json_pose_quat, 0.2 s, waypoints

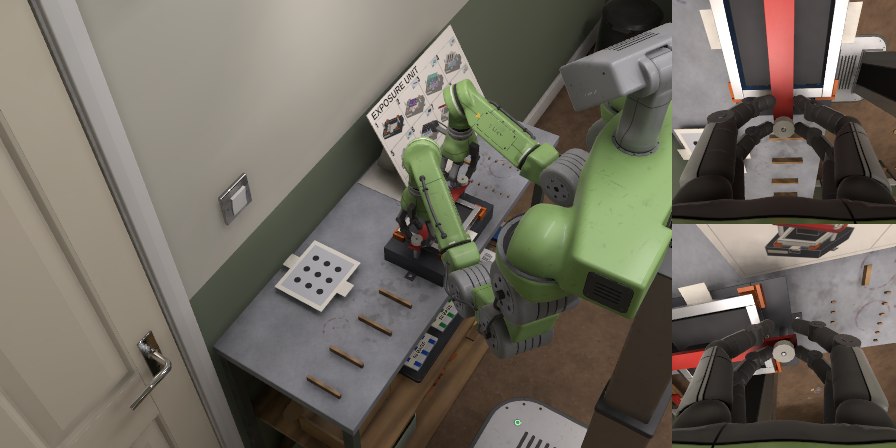R 472 -298 118, 0 -1 -100, -15 -99 1, 18, tips 18 -18 146, 18 16 146, -18 19 147, -18 -20 147. L 454 -89 119, 0 0 -100, -100 5 0, 18, tips 19 17 147, 18 -17 147, -18 -20 147, -18 20 147. Base. Camera -134 942 1562, 41 -50 -76, -82 -56 -7
{"right": {"position": [0.472, -0.298, 0.118], "rotation": [0.004, 0.997, -0.075, 0.002], "gripper": 0.018, "thumb": [0.018, -0.018, 0.146], "index": [0.018, 0.016, 0.146], "middle": [-0.018, 0.019, 0.147], "ring": [-0.018, -0.020, 0.147]}, "left": {"position": [0.454, -0.089, 0.119], "rotation": [0.000, 0.688, -0.726, -0.001], "gripper": 0.018, "thumb": [0.019, 0.017, 0.147], "index": [0.018, -0.017, 0.147], "middle": [-0.018, -0.020, 0.147], "ring": [-0.018, 0.020, 0.147]}, "base": [0.000, 0.000, 0.000]}

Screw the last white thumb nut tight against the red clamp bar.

{"right": {"position": [0.470, -0.305, 0.118], "rotation": [0.004, 0.956, -0.295, 0.000], "gripper": 0.021, "thumb": [0.018, -0.018, 0.147], "index": [0.018, 0.018, 0.146], "middle": [-0.018, 0.018, 0.147], "ring": [-0.018, -0.017, 0.147]}, "left": {"position": [0.447, -0.086, 0.118], "rotation": [0.002, 0.506, -0.862, 0.000], "gripper": 0.019, "thumb": [0.019, 0.018, 0.147], "index": [0.018, -0.018, 0.147], "middle": [-0.018, -0.016, 0.146], "ring": [-0.018, 0.016, 0.146]}}
